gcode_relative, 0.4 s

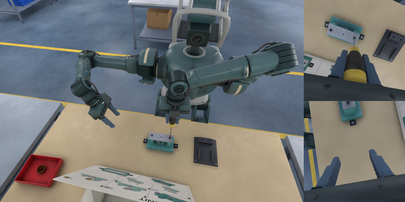R 322 -320 144, 0 50 -86, 100 0 1, 60. L 330 -57 213, -1 0 -100, -12 99 0, 29. Base. Camera 758 -59 790, -66 -13 -74, -18 98 -1

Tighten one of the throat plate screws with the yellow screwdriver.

T2 G91 G1 X0.2 Y0.5 Z-1.7 A0.6 B-0.5 C47.7 S0.0
